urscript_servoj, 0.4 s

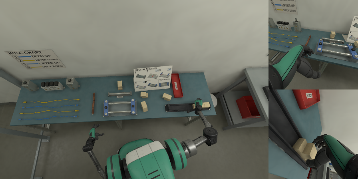R joints 49 85 -91 70 19 -22 51, 361 -748 70, -12 -61 -79, 98 -17 -1, 63, tips 15 8 124, 21 86 125, 4 86 125, -12 86 121, -27 89 109. L joints -24 14 34 132 56 -74 18, 352 307 191, 18 -58 -79, -95 -31 1, 76, tips 15 -1 125, 21 -92 126, 4 -93 125, -12 -93 122, -28 -94 107. Torso joints 408. Base. Camera 95 66 1511, 40 -11 -91, -26 -97 1
servoj([0.8472, 1.4828, -1.5927, 1.2199, 0.3312, -0.3923, 0.8910]) # right
rq_move(89) # right
set_thumb([0.015, 0.008, 0.124]) # right
set_index([0.021, 0.086, 0.125]) # right
set_middle([0.004, 0.086, 0.125]) # right
set_ring([-0.012, 0.086, 0.121]) # right
set_little([-0.027, 0.089, 0.109]) # right
servoj([-0.4141, 0.2403, 0.5866, 2.3115, 0.9695, -1.2833, 0.3225]) # left
rq_move(52) # left
set_thumb([0.015, -0.001, 0.125]) # left
set_index([0.021, -0.092, 0.126]) # left
set_middle([0.004, -0.093, 0.125]) # left
set_ring([-0.012, -0.093, 0.122]) # left
set_little([-0.028, -0.094, 0.107]) # left
set_torso([0.408])
set_base([0.000, 0.000, 0.0000])

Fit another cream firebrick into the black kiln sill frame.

servoj([0.9396, 1.6003, -1.4862, 1.4392, 0.7242, -0.5117, 0.5399]) # right
rq_move(90) # right
set_middle([0.004, 0.085, 0.125]) # right
set_ring([-0.012, 0.085, 0.121]) # right
set_little([-0.027, 0.088, 0.109]) # right
servoj([-0.4112, 0.2418, 0.5837, 2.3092, 0.9668, -1.2835, 0.3243]) # left
set_thumb([0.015, -0.002, 0.125]) # left
set_index([0.021, -0.093, 0.126]) # left
set_little([-0.028, -0.094, 0.108]) # left
set_base([0.000, 0.000, 0.0001])
